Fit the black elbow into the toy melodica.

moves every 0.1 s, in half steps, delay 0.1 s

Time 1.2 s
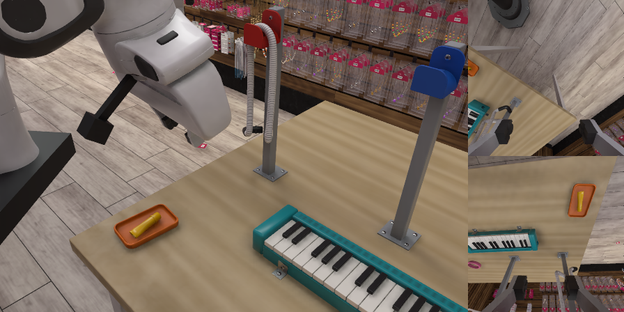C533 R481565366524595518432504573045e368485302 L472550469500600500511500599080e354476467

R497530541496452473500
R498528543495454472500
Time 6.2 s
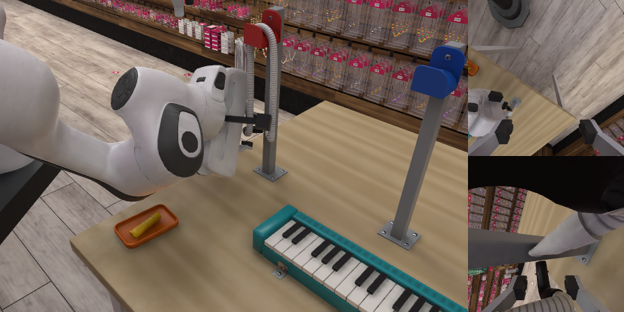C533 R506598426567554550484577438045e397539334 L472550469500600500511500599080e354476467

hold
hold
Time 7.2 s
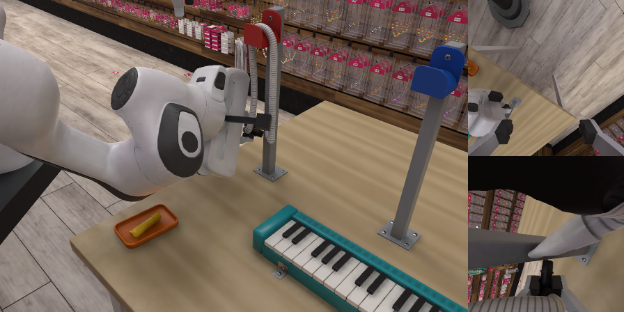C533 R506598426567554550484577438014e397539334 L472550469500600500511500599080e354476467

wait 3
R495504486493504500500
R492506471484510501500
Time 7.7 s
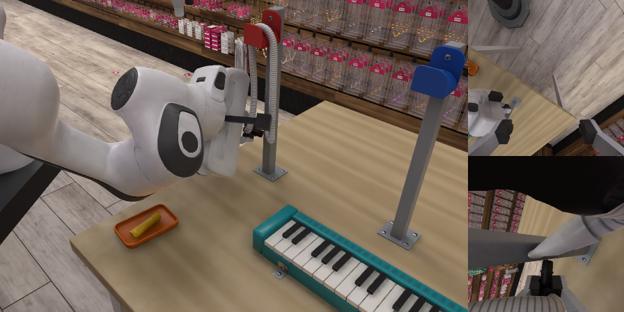C533 R506599425567555550484577438014e397539334 L472550469500600500511500599080e354476467

R492508460477516501500
R492514450472520502500
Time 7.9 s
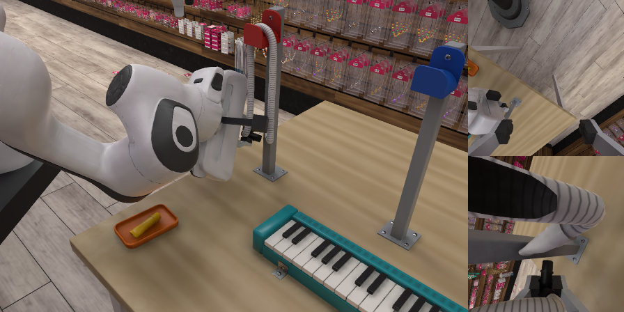C533 R505599422569558543481572434014e394535336 L472550469500600500511500599080e354476467

R492518447470522502500
R495520447468524500500e462476529
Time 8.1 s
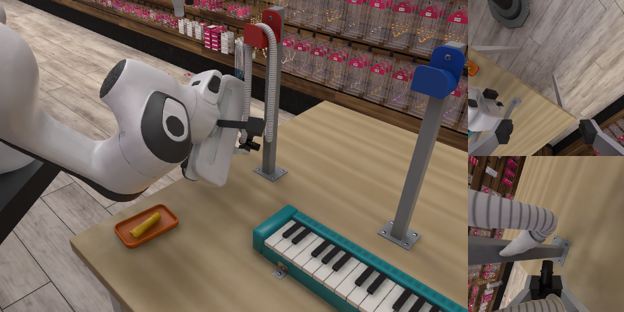C533 R504601416572562531475565428014e391531338 L472550469500600500511500599080e354476467

R499524450467524501500e468486527
R500526451467524501500
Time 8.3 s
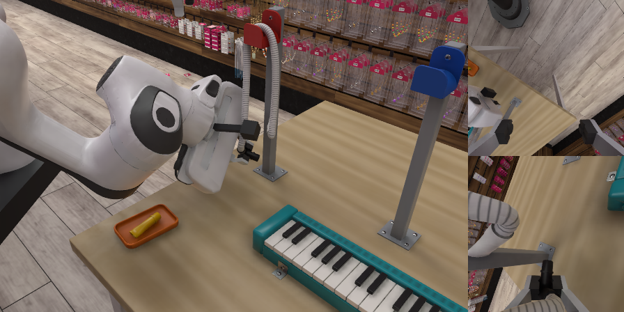C533 R504604410574565518469556423014e387528341 L472550469500600500511500599080e354476467

R504528449468524500500
R505530451470522502500
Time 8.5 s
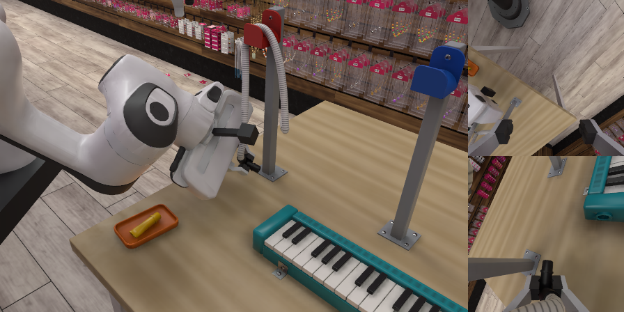C533 R504606405574567503462546420014e384527343 L472550469500600500511500599080e354476467

R509528450470522502500
R514526449468524500500
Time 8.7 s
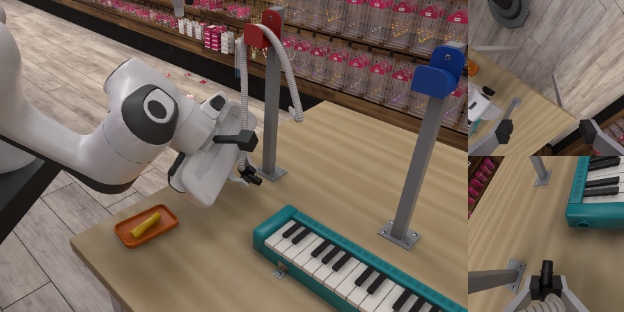C533 R505609399574567490455537419014e383528345 L472550469500600500511500599080e354476467

R514526449468522500500
R514524449471520500500
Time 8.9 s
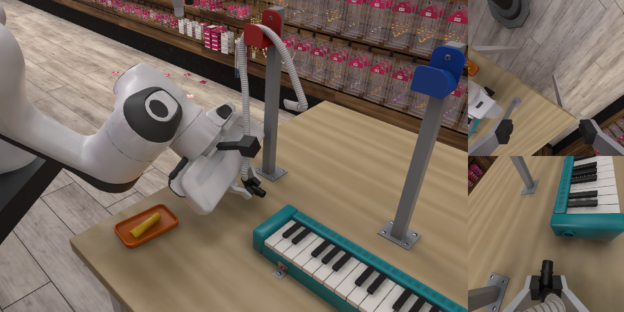C533 R507612394572565475448527419014e383531346 L472550469500600500511500599080e354476467

R514518457477516499500
R511512470483512500500
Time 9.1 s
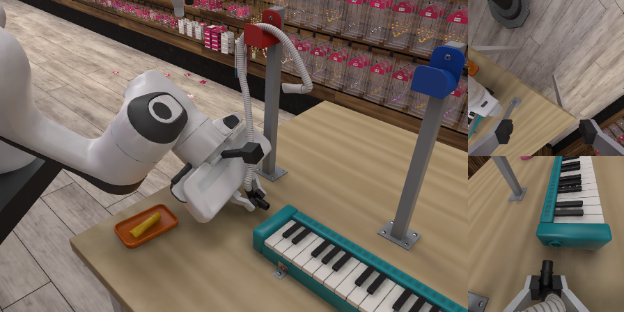C533 R508614388570562464442519421014e384534347 L472550469500600500511500599080e354476467

R504506485
R501502494497502499500
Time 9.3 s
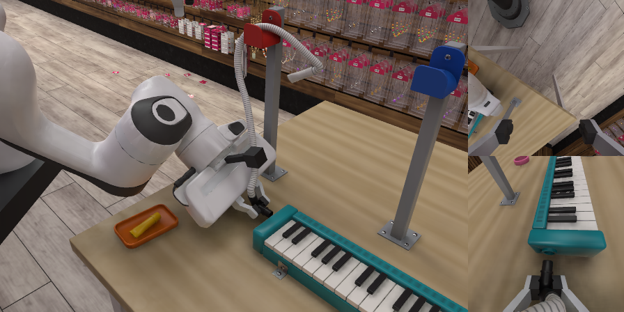C533 R510615386568560458439515422014e385537347 L472550469500600500511500599080e354476467

hold
hold
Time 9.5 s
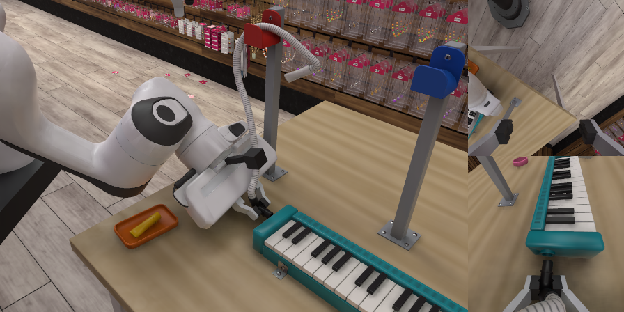C533 R510615385568560458439515422014e385538347 L472550469500600500511500599080e354476467

hold
hold
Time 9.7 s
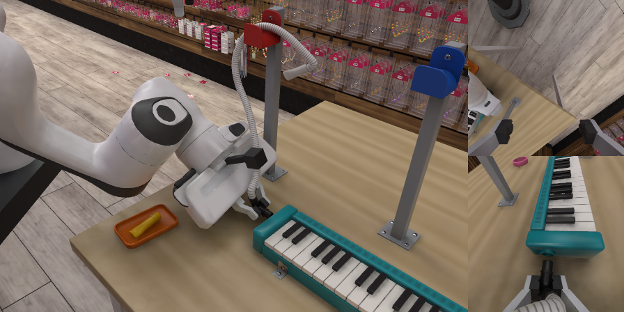C533 R510615385568560458439515422014e385538347 L472550469500600500511500599080e354476467

hold
hold
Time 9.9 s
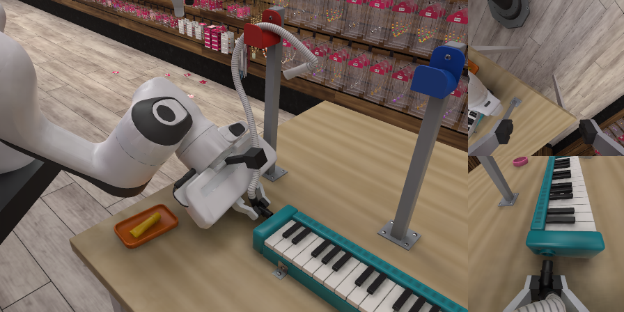C533 R510615386568560458439515422014e385538347 L472550469500600500511500599080e354476467

hold
hold
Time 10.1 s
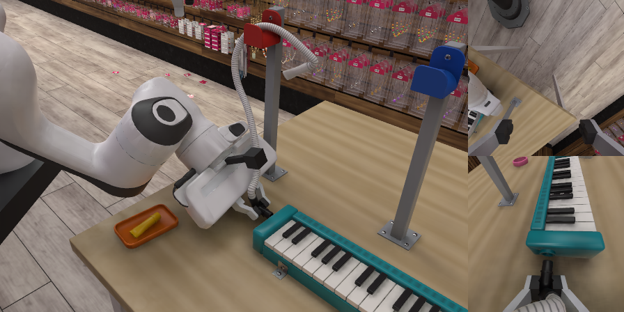C533 R510615386568560458439515422014e385538347 L472550469500600500511500599080e354476467

hold
hold
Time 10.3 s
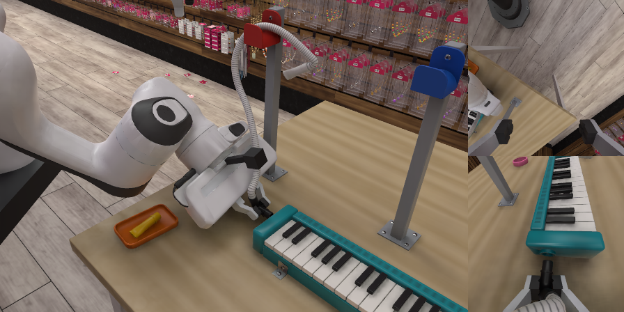C533 R510615386568560458439515422014e385538347 L472550469500600500511500599080e354476467

R503498498
R508498494
R510500493
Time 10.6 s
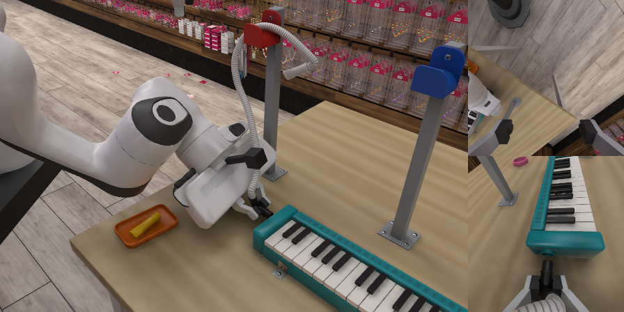C533 R510615385568560458439515422014e385538347 L472550469500600500511500599080e354476467

R507500493
R505500494
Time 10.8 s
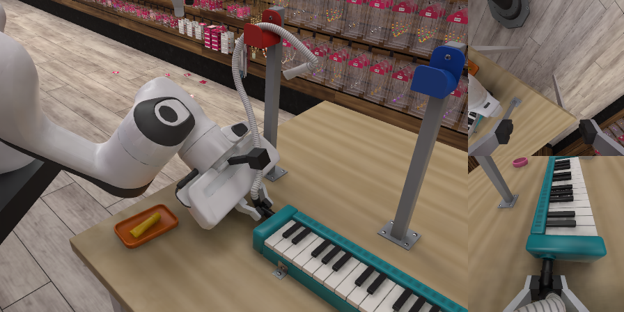C533 R511615385568560458439515422014e386538346 L472550469500600500511500599080e354476467

R507500493
R510500490
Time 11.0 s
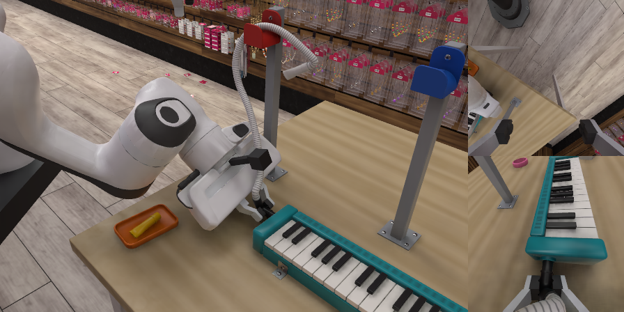C533 R511615384568560458439515422014e386538346 L472550469500600500511500599080e354476467

R511500488
R516500484
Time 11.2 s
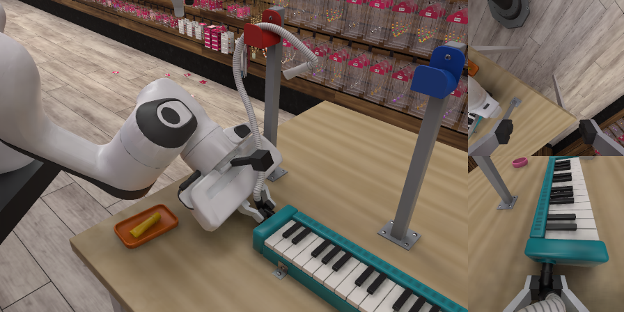C533 R512615384568560458439515422014e386538346 L472550469500600500511500599080e354476467

R517500483
R520500479
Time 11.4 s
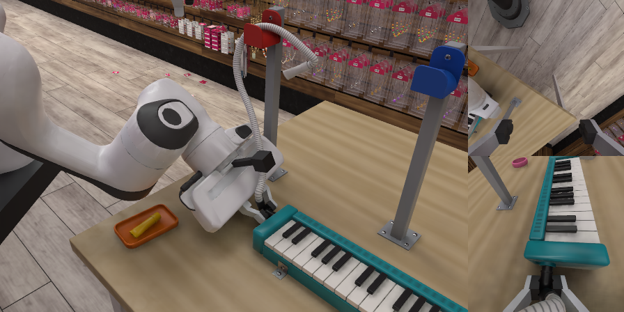C533 R513615383568560458439515422014e387539345 L472550469500600500511500599080e354476467

R521500478
R520500479
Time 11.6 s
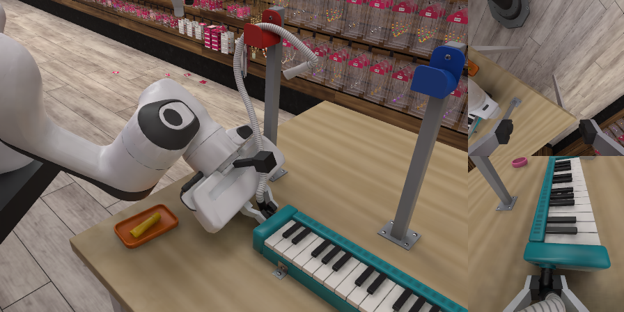C533 R513615382568560458439515422014e387539345 L472550469500600500511500599080e354476467

R517500483
R511500488
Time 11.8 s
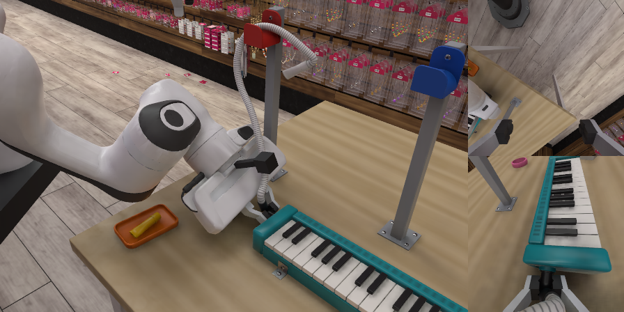C533 R513615382568560458439515422014e387539345 L472550469500600500511500599080e354476467

R504500495
R498500501
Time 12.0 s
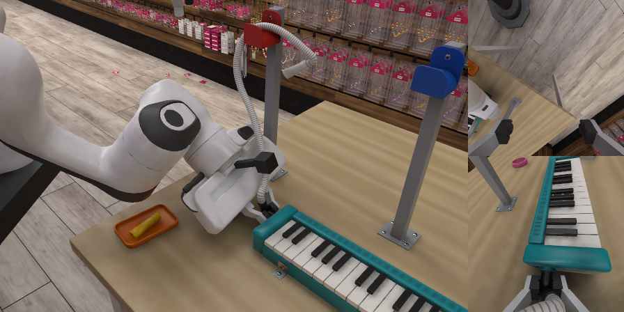C533 R513615382568560458439515422014e387539345 L472550469500600500511500599080e354476467

R493500505
hold
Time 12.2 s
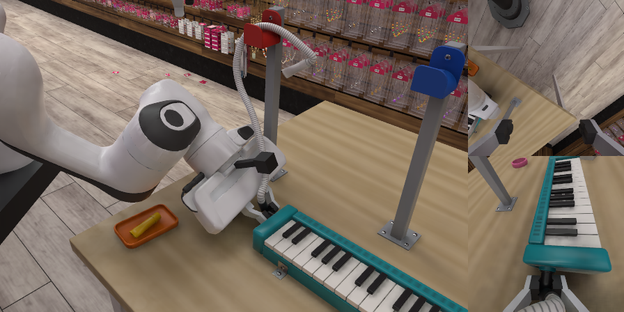C533 R513615382568560458439515422014e387539345 L472550469500600500511500599080e354476467

hold
hold
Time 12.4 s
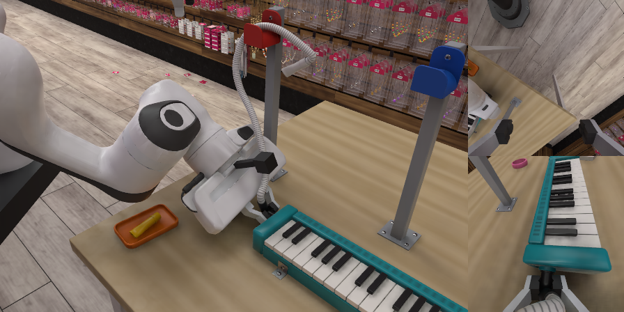C533 R513615382568560458439515422014e387539345 L472550469500600500511500599080e354476467

hold
R493500507
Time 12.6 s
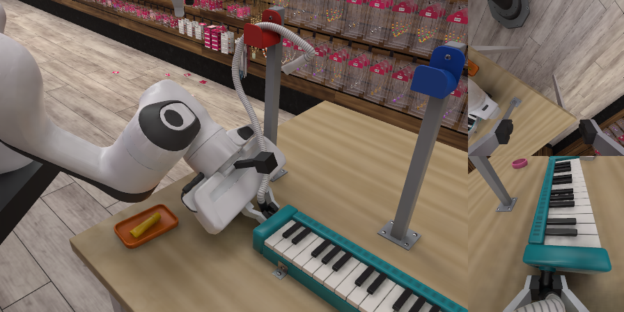C533 R513615382568560458439515422014e387539345 L472550469500600500511500599080e354476467

hold
R493500507500500500526
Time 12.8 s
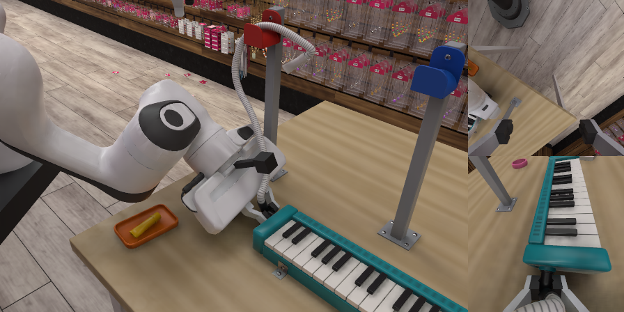C533 R513615382568560458439515422014e387539345 L472550469500600500511500599080e354476467

hold
hold
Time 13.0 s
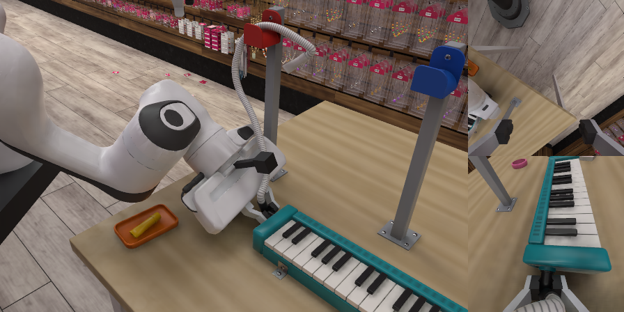C533 R513615382568559458439515422014e387539345 L472550469500600500511500599080e354476467

hold
hold
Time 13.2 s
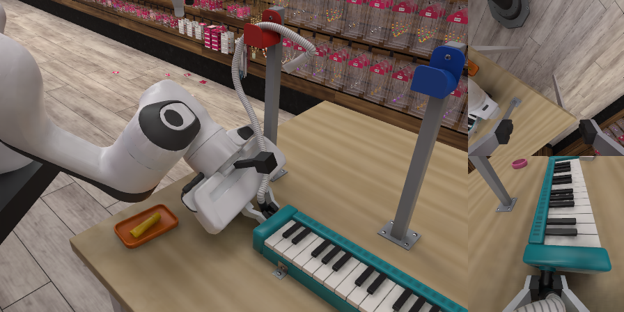C533 R513615383568560458439515422024e387539345 L472550469500600500511500599080e354476467

hold
R501500497
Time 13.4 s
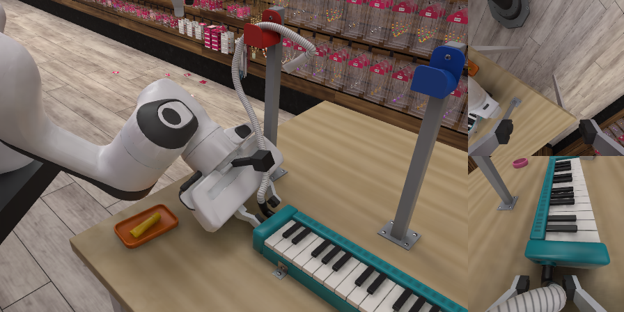C533 R512615383568560458439515422040e386538346 L472550469500600500511500599080e354476467

R492492503
R481480508
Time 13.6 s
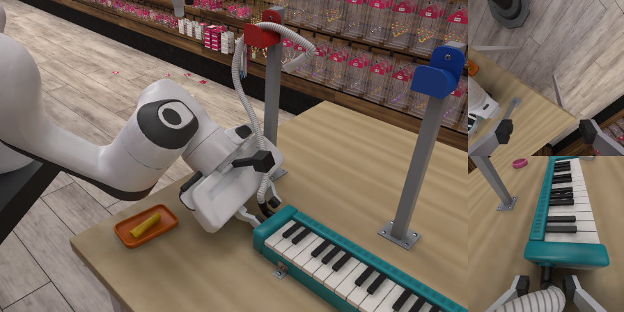C533 R512615383568560458439515422040e387538346 L472550469500600500511500599080e354476467

R467470513
R458464510
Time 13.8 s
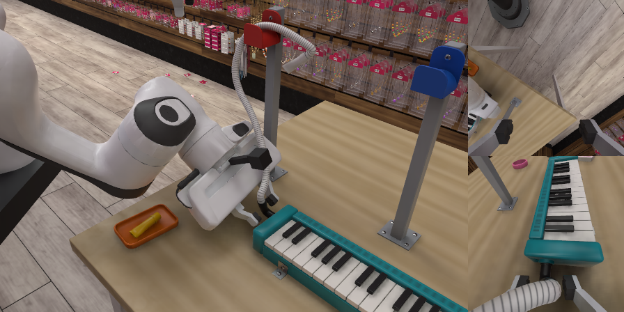C533 R511613384568559458439515422040e385536346 L472550469500600500511500599080e354476467

R446460503
R434452497
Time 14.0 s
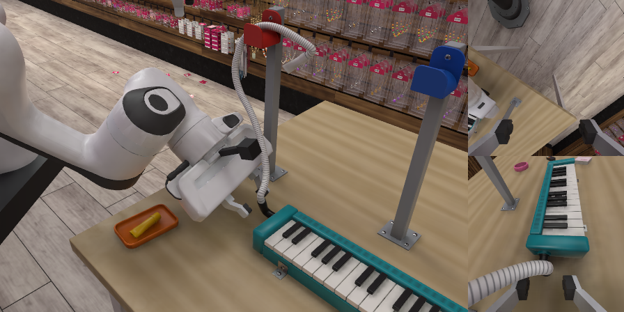C533 R506610385569559458439515422040e381531347 L472550469500600500511500599080e354476467

R428452494
R429454493e445434494
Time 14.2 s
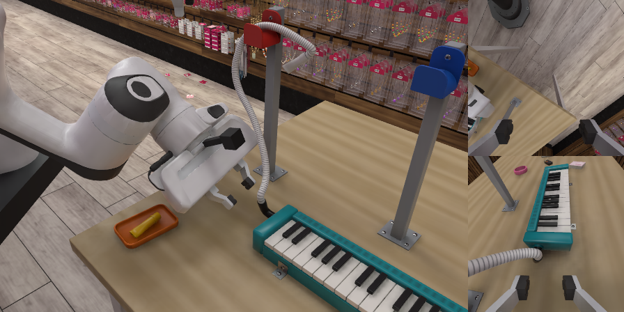C533 R499605384569559458439515422040e376522347 L472550469500600500511500599080e354476467

R443462491
R457470493
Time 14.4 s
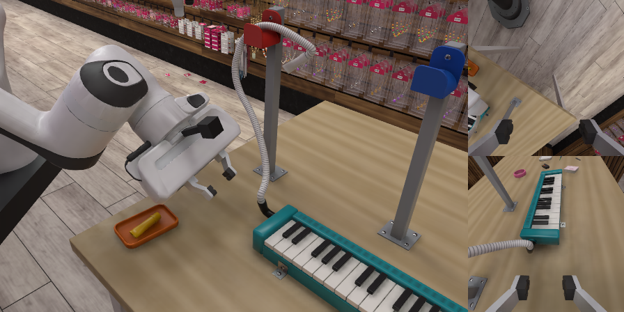C533 R491599384569559458440515422040e370515346 L472550469500600500511500599080e354476467

R476484497
R490494500
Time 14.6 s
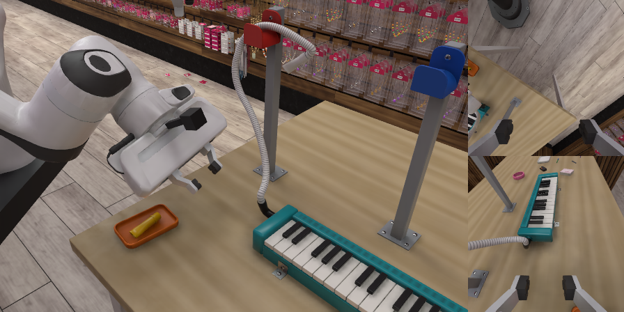C533 R486596383569559458440515422040e366510345 L472550469500600500511500599080e354476467

hold
R502498499
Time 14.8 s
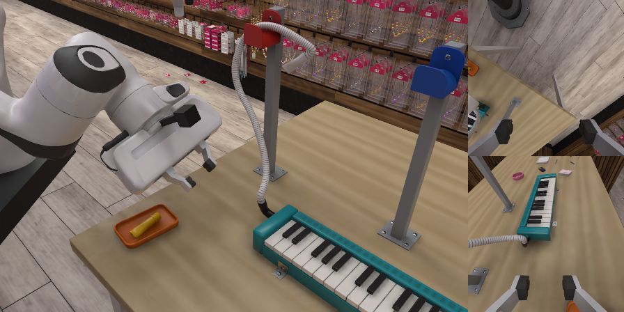C533 R485595383569560458439515422040e365509345 L472550469500600500511500599080e354476467

hold
hold
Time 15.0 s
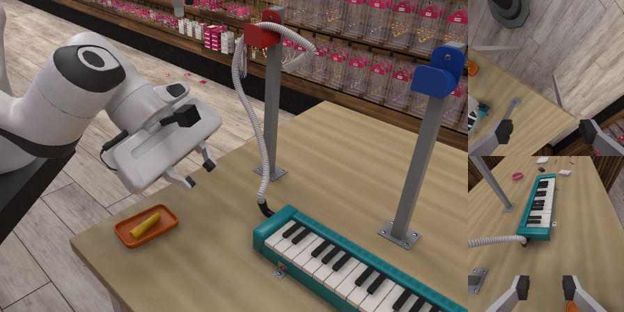C533 R485595383568560458439515422040e365509345 L472550469500600500511500599080e354476467

hold
hold
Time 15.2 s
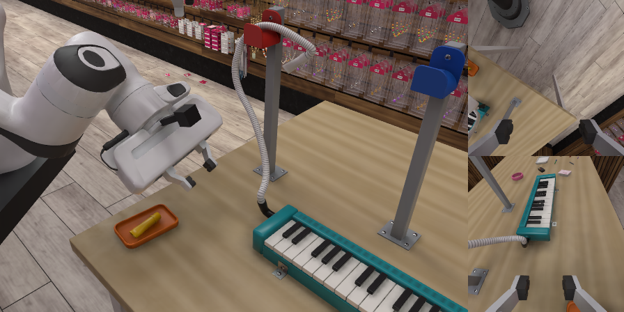C533 R485595383568560458439515422040e365509345 L472550469500600500511500599080e354476467

hold
hold
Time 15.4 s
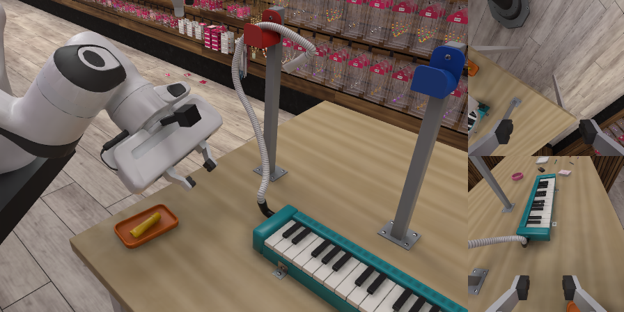C533 R485595383568560458439515422040e365509345 L472550469500600500511500599080e354476467

hold
hold
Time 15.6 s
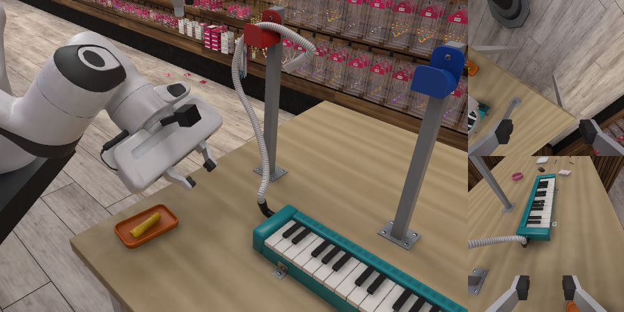C533 R485595383568560458439515422040e365509345 L472550469500600500511500599080e354476467

hold
hold
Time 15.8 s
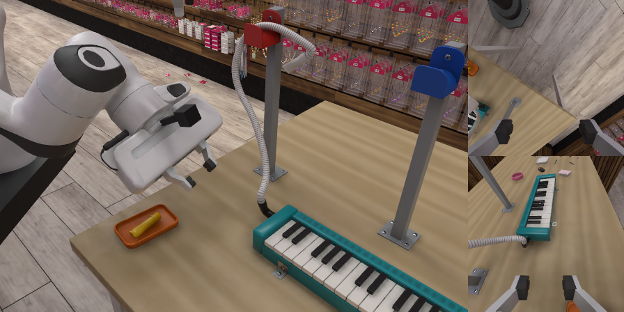C533 R485595383568560458439515422040e365509345 L472550469500600500511500599080e354476467

done
